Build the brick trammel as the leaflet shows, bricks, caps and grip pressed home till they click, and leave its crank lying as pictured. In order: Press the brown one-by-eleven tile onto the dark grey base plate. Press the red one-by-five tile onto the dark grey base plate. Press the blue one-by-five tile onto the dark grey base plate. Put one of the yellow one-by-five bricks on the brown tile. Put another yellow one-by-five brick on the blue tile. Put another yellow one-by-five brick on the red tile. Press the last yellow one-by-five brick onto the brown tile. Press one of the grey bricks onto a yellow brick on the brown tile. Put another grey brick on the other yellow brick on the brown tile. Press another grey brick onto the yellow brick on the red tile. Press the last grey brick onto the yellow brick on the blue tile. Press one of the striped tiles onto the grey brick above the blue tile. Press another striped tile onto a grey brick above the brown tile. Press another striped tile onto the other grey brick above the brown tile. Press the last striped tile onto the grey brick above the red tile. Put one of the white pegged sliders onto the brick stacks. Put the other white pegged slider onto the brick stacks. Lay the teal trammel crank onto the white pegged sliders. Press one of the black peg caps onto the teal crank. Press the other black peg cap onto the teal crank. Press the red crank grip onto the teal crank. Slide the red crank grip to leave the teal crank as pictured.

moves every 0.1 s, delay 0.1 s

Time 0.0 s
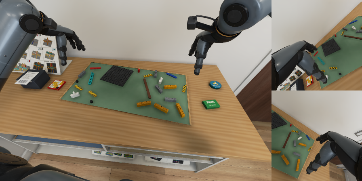C547 R553562341500600500525500597096t517487622i529606624m506607625r482607621e613547266 L433565359501600500477500403096t517513622i529394623m506393625r482393621e384574280

hold
R500502500 L500502500
R500508500e500508500 L500508500e500508500
R500516500e500516500 L500516500e500516500
R500522500e500521499 L500522500e500521499
R500525500e501522499 L500525500e500523498
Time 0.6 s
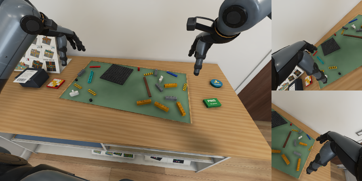C547 R553563341500600500525500597096t517487622i529606624m506607625r482607621e613546266 L433566359500600500477500403096t517513622i529394623m506393625r482393621e384573279

R501523500e501522499 L500523500e500522499
R501520500e500520500 L500520500e500520500
R500518500e500519500 L500518500e500519501
R500520500e500520500 L500520500e500520500
R500520500e500520500 L500520500e500520500
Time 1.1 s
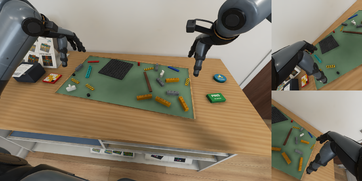C547 R553564341500600500525500597096t517487622i529606624m506607625r482607621e613548266 L432567359500600500477500403096t517513622i529394623m506393625r482393621e384575279

R500519499e500520500 L500519499e500520500
R500516499e499519501 L500516499e500518502
R500511500e499516502 L500511500e500514503
R500505500 L500505500
L500501500
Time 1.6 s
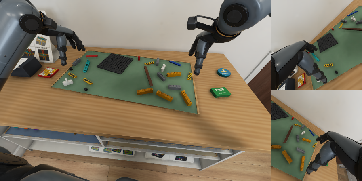C547 R553562341500600500525500597096t517487622i529606624m506607625r482607621e613547266 L432565359501600500477500403096t517513622i529394623m506393625r482393621e384574279

hold
hold
hold
hold
R500500500 B500500504
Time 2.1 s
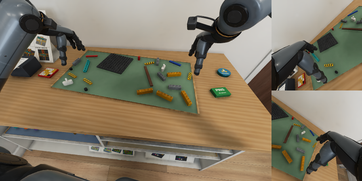C547 R553562341500600500525500597096t517487622i529606624m506607625r482607621e613547266 L432566359500600500477500403096t517513622i529394623m506393625r482393621e384574279

B499500511
B498500520
R498500500 L499500499 B497500528
B496500535
B495500542
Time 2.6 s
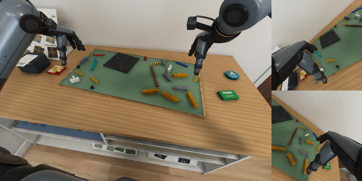C547 R553562341500600500525500597096t517487622i529606624m506607625r482607621e613547265 L432565359500600500477500403096t517513622i529394623m506393625r482393621e385574281

L499500499 B494500547
R499499500 B494500553
B494500558
L499500500 B493500564
B492499569
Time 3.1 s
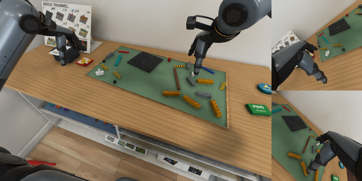C547 R553562341500600500525500597096t517487622i529606624m506607625r482607621e612547266 L432566358500600500477500403096t517513622i529394623m506393625r482393621e384574279

B492499573
B492499575
B491499578
R500500500 L500500500 B491499581
B491499583
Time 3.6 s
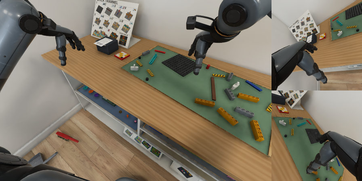C547 R553562341500600500525500597096t517487622i529606624m506607625r482607621e614547263 L432566358500600500477500403096t517513622i529394623m506393625r482393621e386574283

B490499583
B490499583
B491499582
B491499581
B491499578
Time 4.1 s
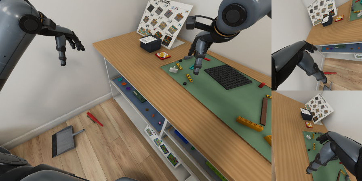C547 R552562341500600500525500597096t517487622i529606623m506607625r482607621e614547263 L432566359501600500477500403096t517513622i529394623m506393625r482393621e386575283

B492499576
B492499573
B492499568
B493499563
R501500499 B494499558
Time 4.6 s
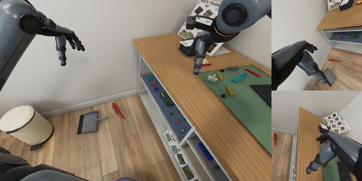C547 R552562341500600500525500597096t517487622i529606623m506607625r482607621e612547267 L432566359501600500477500403096t517513622i529394623m506393625r482393621e384575279

B494499553
L501500500 B495499547
B496499540
R501500500 B496499533
L502500500 B497500527
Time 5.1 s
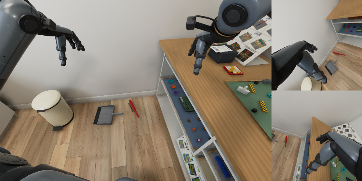C547 R553562341500600500525500597096t517487622i529606623m506607625r482607621e613547266 L432566358501600500477500403096t517513622i529394623m506393625r482393621e384575279

L502499500 B498500520
R501500500 B499500513
R502500500 L501500501
B508500501
B523500499
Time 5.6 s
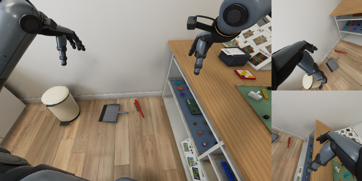C547 R553562341500600500525500597096t517487622i529606624m506607625r482607621e613547266 L433566359501600500477500403096t517513622i529394623m506393625r482393621e384574279

R501502502 B538500501
B546500502
B546500503
B537500503
B522500502
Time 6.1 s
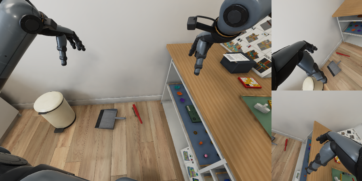C548 R553563340500600499525501597096t517487622i529606623m506607625r482607621e612547262 L432566358500600499477500403096t517513622i529394623m506393625r482393621e383574276

B507500500
B501500494
B502500484
B506500473
L503502503 B509500465
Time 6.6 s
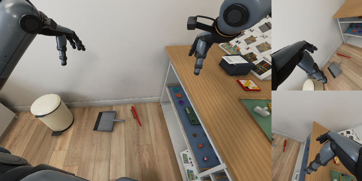C547 R553562341500600500525500597096t517487622i529606623m506607625r482607621e613547268 L433565359501600500477500403096t517513622i529394623m506393625r482393621e384574279

B511500460
R501500499 B512499455
L500499499 B514499448
R501500500 B516499443
B518499438
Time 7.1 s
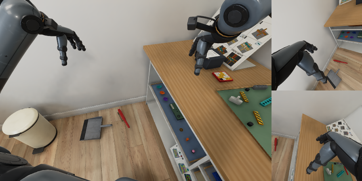C547 R553562341500600500525500597096t517487622i529606623m506607625r482607621e612547268 L433566359501600500477500403096t517513622i529394623m506393625r482393621e382574276

L502500501 B519499434
R501500499 B520499429
B520499426
B521498422
B522498419
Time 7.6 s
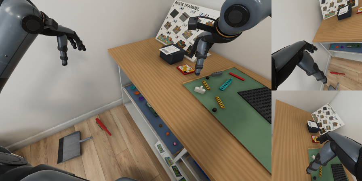C547 R553562340500600500525500597096t517487622i529606623m506607625r482607621e611547268 L433566359501600500477500403096t517513622i529394623m506393625r482393621e382574275

R501500500 B523498420
B522498422
B522498421
B522498421
B521498424
